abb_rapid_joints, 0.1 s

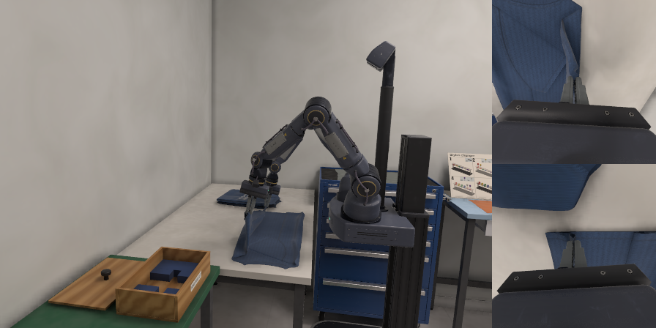R joints 14 45 -5 98 -31 24 -83, 507 -323 51, 17 0 -99, -99 0 -17, 2. L joints 0 35 6 101 -40 40 -57, 517 187 163, 21 0 -98, 98 0 21, 3. Torso joints 573. Base. Camera 267 1645 614, 18 -97 -17, -98 -18 2
T_ROB_R: MoveAbsJ [14.3,44.7,-5.1,98.0,-30.6,24.5,-82.6], vmax, fine, tool0;
T_ROB_R: g_MoveTo 2.1;
T_ROB_L: MoveAbsJ [0.0,35.3,6.3,101.4,-40.0,39.5,-57.0], vmax, fine, tool0;
T_ROB_L: g_MoveTo 3.3;
Set_torso [572.6];
Set_base [0.0,0.0,0.0];

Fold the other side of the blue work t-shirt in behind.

T_ROB_R: MoveAbsJ [14.3,44.6,-5.2,98.2,-30.6,24.3,-82.5], vmax, fine, tool0;
T_ROB_R: g_MoveTo 0.0;
T_ROB_L: MoveAbsJ [-0.3,34.7,5.8,102.7,-40.7,38.2,-56.1], vmax, fine, tool0;
T_ROB_L: g_MoveTo 1.2;
Set_base [0.1,0.0,0.0];
